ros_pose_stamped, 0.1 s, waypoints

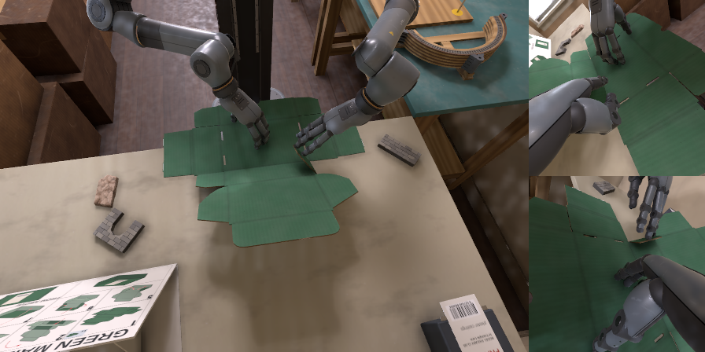R 469 -79 821, -2 -3 -100, 74 67 -3, 93, tips 17 -8 123, 29 101 125, 6 102 125, -18 102 121. L 572 138 869, 0 17 -99, 1 99 17, 49, tips 35 -81 93, 33 -141 99, 6 -153 101, -21 -141 101. Base. Camera 986 -140 1520, -45 9 -89, 19 98 1
right_pose: {position: {x: 0.4692, y: -0.0786, z: 0.8206}, orientation: {x: -0.405, y: -0.914, z: 0.018, w: 0.001}}
right_gripper: {position: 0.0929}
right_thumb: {thumb_x: 0.0169, thumb_y: -0.0078, thumb_z: 0.1230}
right_index: {index_x: 0.0286, index_y: 0.1010, index_z: 0.1248}
right_middle: {middle_x: 0.0056, middle_y: 0.1022, middle_z: 0.1245}
right_ring: {ring_x: -0.0175, ring_y: 0.1018, ring_z: 0.1214}
left_pose: {position: {x: 0.5721, y: 0.1381, z: 0.8689}, orientation: {x: -0.005, y: -0.997, z: -0.083, w: 0.001}}
left_gripper: {position: 0.0493}
left_thumb: {thumb_x: 0.0351, thumb_y: -0.0814, thumb_z: 0.0928}
left_index: {index_x: 0.0331, index_y: -0.1410, index_z: 0.0990}
left_middle: {middle_x: 0.0056, middle_y: -0.1533, middle_z: 0.1006}
left_ring: {ring_x: -0.0215, ring_y: -0.1409, ring_z: 0.1013}
base: {forward: 0.0000, left: 0.0000, turn_left: 0.000}

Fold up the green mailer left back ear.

right_pose: {position: {x: 0.4687, y: -0.0802, z: 0.8141}, orientation: {x: -0.408, y: -0.912, z: 0.024, w: 0.003}}
right_gripper: {position: 0.0933}
right_thumb: {thumb_x: 0.0170, thumb_y: -0.0075, thumb_z: 0.1239}
right_index: {index_x: 0.0288, index_y: 0.1015, index_z: 0.1244}
right_middle: {middle_x: 0.0056, middle_y: 0.1035, middle_z: 0.1245}
right_ring: {ring_x: -0.0172, ring_y: 0.1008, ring_z: 0.1206}
left_pose: {position: {x: 0.5671, y: 0.2034, z: 0.8800}, orientation: {x: -0.004, y: -0.996, z: -0.084, w: 0.002}}
left_gripper: {position: 0.0488}
left_thumb: {thumb_x: 0.0351, thumb_y: -0.0814, thumb_z: 0.0927}
left_index: {index_x: 0.0331, index_y: -0.1430, index_z: 0.0961}
left_middle: {middle_x: 0.0056, middle_y: -0.1526, middle_z: 0.1014}
left_ring: {ring_x: -0.0215, ring_y: -0.1435, ring_z: 0.0976}
base: {forward: 0.0003, left: 0.0000, turn_left: 0.000}
